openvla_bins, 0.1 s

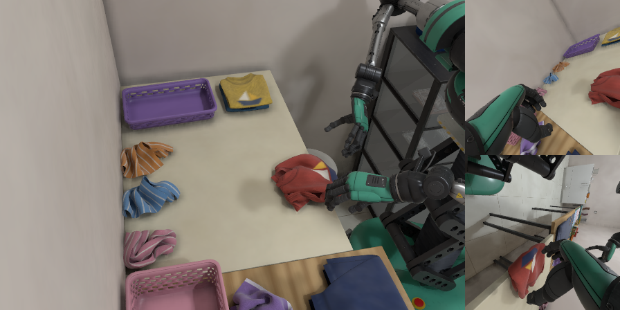R 322 -43 1370, -73 62 28, 45 75 -49, 87, tips 15 -4 124, 21 98 126, 4 98 125, -13 98 122, -28 97 106. L 255 110 1033, -32 60 73, 88 48 0, 36, tips 15 -21 125, 21 -72 125, 4 -72 125, -13 -73 122, -28 -75 109. Base. Camera 1772, 0 -72 -69

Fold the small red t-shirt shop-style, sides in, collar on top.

127 127 128 117 137 131 236 128 127 128 128 129 128 128 128 128 128 128 128 128 129 128 130 128 133 130 124 130 109 128 129 128 128 127 128 128 127 128 128 127 128 128 127 128 128 128 128
